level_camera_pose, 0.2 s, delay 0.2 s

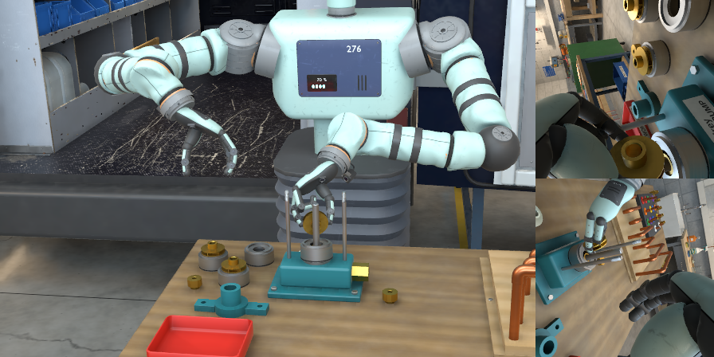R -127 437 1345, -4 91 -42, 100 0 -10, 63, tips 13 1 104, 18 77 105, 3 77 105. L 63 553 1371, 9 67 -74, 99 0 12, 25, tips 13 -13 104, 12 -64 105, 5 -37 56. Base. Camera 673, -1 32 95, 100 4 0
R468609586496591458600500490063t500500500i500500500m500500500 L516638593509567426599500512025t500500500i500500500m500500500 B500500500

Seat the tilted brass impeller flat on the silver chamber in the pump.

R468609586496591458600500490062 L516630595508579439599498510010t501480495i503520495m500500498
